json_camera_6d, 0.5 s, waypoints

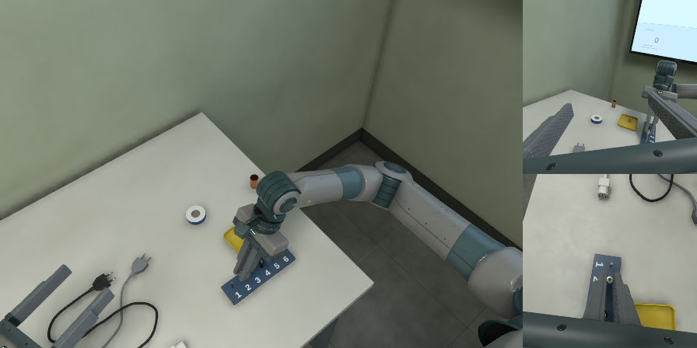R -46 234 972, -31 76 57, -61 -62 49, 11. L -335 207 767, 52 -65 56, 81 18 -55, 128. Camera 973, -3 -60 -80
{"right": {"position": [-0.046, 0.234, 0.972], "rotation": [-0.727, 0.198, -0.658, -0.613, -0.619, 0.491], "gripper": 0.011}, "left": {"position": [-0.335, 0.207, 0.767], "rotation": [-0.261, -0.742, -0.618, 0.814, 0.175, -0.554], "gripper": 0.128}}

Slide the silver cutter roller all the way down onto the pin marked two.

{"right": {"position": [-0.046, 0.243, 0.983], "rotation": [-0.726, 0.198, -0.658, -0.613, -0.620, 0.490], "gripper": 0.000}, "left": {"position": [-0.335, 0.207, 0.767], "rotation": [-0.260, -0.742, -0.618, 0.814, 0.176, -0.553], "gripper": 0.128}}
